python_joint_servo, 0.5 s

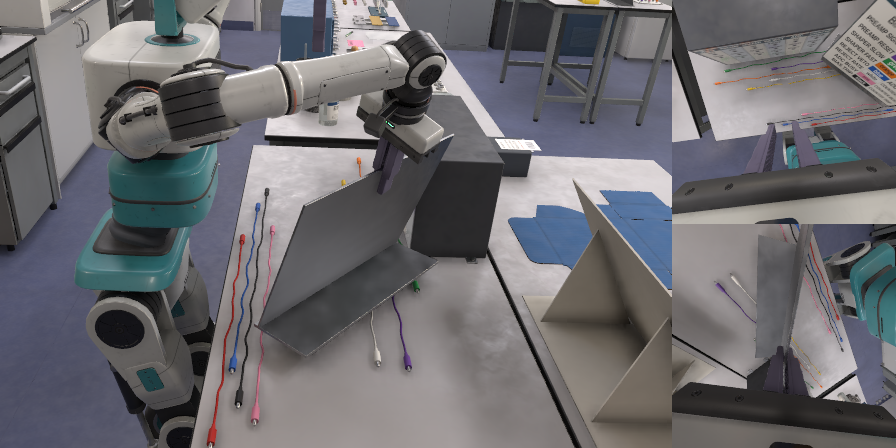R joints 134 55 -123 86 -43 90 -19, 456 -270 1138, -7 41 -91, -70 63 34, 4. L joints 153 29 -112 93 143 -101 58, 349 134 1268, 0 0 -100, 0 -100 0, 30. Torso joints 383. Base. Camera 323 -1235 1593, 6 87 -48, 100 -3 5
right.servo_j([2.331, 0.957, -2.139, 1.500, -0.758, 1.564, -0.329])
right.gripper.move(0.004)
left.servo_j([2.670, 0.512, -1.954, 1.625, 2.503, -1.762, 1.017])
left.gripper.move(0.030)
torso.move(0.383)
base.move(0.000, 0.000, 0.000)

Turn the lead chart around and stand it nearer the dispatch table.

right.servo_j([2.320, 1.006, -2.115, 1.440, -0.834, 1.504, -0.052])
right.gripper.move(0.000)
left.servo_j([2.673, 0.514, -1.953, 1.627, 2.504, -1.763, 1.018])
